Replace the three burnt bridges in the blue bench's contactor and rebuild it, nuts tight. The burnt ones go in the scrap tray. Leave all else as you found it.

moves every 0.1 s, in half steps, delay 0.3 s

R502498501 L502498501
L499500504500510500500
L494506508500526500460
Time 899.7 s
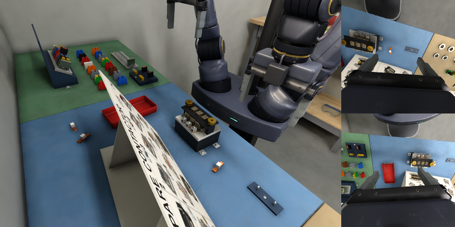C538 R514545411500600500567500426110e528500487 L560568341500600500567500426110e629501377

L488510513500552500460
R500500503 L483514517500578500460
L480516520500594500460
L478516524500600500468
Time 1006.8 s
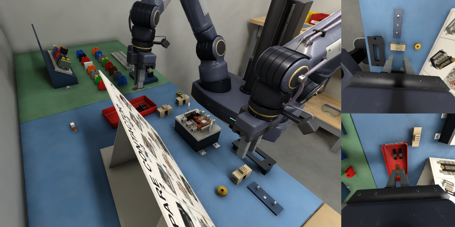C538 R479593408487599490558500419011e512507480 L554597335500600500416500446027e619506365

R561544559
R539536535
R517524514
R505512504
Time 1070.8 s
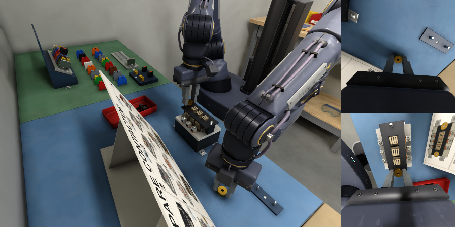C538 R522594385501600500413501451023e532502456 L541619320500600500581500441023e594516357

R502500501499388502500
R502498501500384500500
R500498503500382500500
R500500503500382500500
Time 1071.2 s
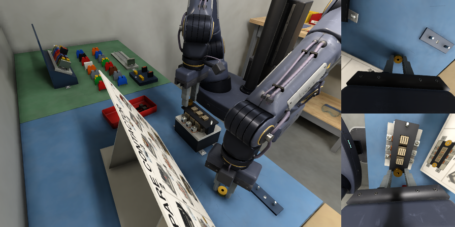C538 R521594385500600500441500419034e530502456 L541619320500600500581500441023e594516357

R500500503500380500500e466512503
R502498501500382500500
R502498501500384500500
R502500501500382500500
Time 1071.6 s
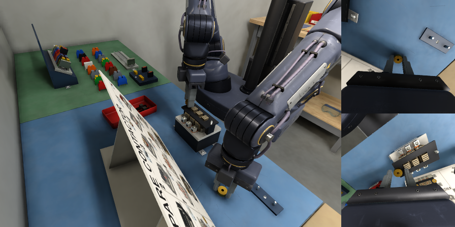C538 R521594385500600500525500403034e524504458 L541619320500600500581500441023e594516357

R499500502500382500500
R500498503500382500500
R502498501500380500500
R502500501500382500500
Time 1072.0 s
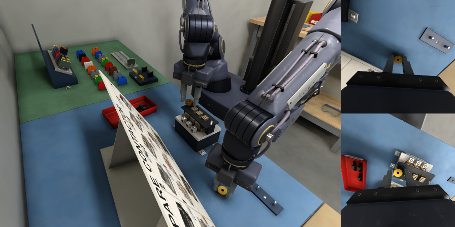C538 R522594385500600500591500459034e518506458 L541619320500600500581500441023e594516357

R500500503500382500500
R500498503499380502500
R500498503499384502500e467522501
R502500501500382500500
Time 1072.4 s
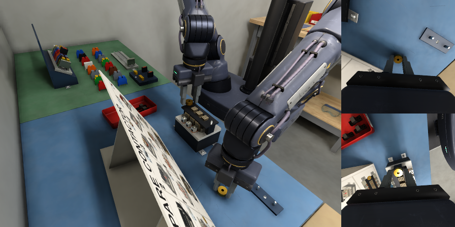C538 R521594385500600500589500545034e512509459 L541619320500600500581500441023e594516357

R500500500500382500500
R502498501500382500500
R502500501500382500500
R500500503500382500500
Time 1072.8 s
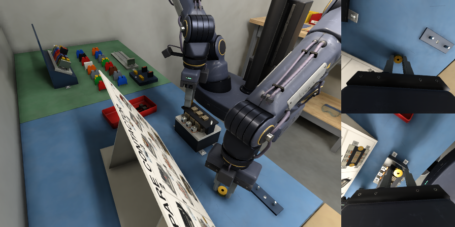C538 R521594385500600500521500598034e506513459 L541619320500600500581500441023e594516357

R500500503500382500486
R500498503500400500500
R502498501500418500500
R502498501500452500500
